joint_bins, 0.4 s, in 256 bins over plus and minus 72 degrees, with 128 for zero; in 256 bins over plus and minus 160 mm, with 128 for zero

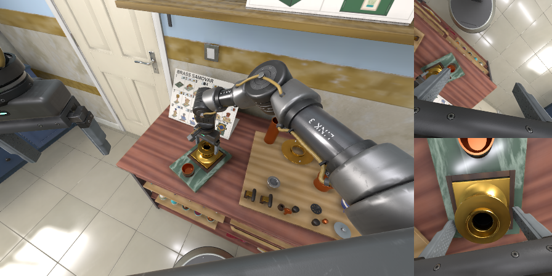R joints 90 -4 -133 61 -51 20 -156, 602 -73 900, 0 0 -100, 68 74 0, 99. L joints 143 36 -96 138 -72 48 -163, 325 207 1302, 0 0 -100, 0 100 0, 110. Torso joints 844. Camera 127 -10 1535, 64 -9 -77, -13 -99 0

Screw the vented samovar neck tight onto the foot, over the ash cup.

128 128 128 128 128 128 128 179 128 128 128 128 128 128 128 255 128
